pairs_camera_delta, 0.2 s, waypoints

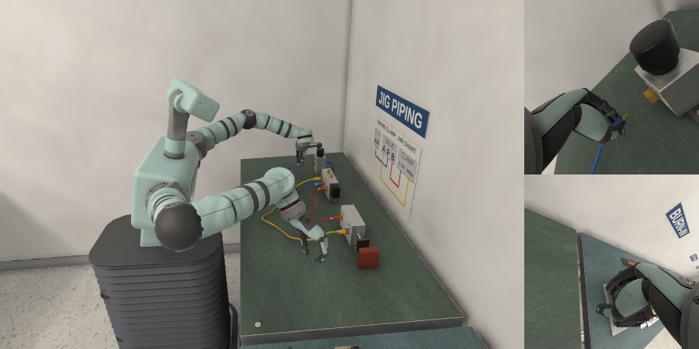R 131 206 849, 5 90 44, 75 26 -61, 25, tips 13 20 105, 17 58 105, 3 58 105. L 203 -62 1728, 4 90 43, 20 41 -89, 9, tips 13 -27 104, 17 -48 106, 4 -49 104. Base. Camera 781, -5 -90 -44

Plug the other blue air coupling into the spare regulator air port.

R: position x=+0 y=+0 z=+0 grip=-1 thumb thumb_x=+0 thumb_y=+0 thumb_z=+0 index index_x=+0 index_y=+0 index_z=+0 middle middle_x=+0 middle_y=+0 middle_z=+1 | L: position x=+23 y=+3 z=+9 rotation rx=+0.4 ry=+2.5 rz=+0.6 grip=-9 thumb thumb_x=+2 thumb_y=-18 thumb_z=-7 index index_x=-1 index_y=+13 index_z=-6 middle middle_x=+0 middle_y=+4 middle_z=-2 | base forward=+0 left=+0 turn_left=+0.0
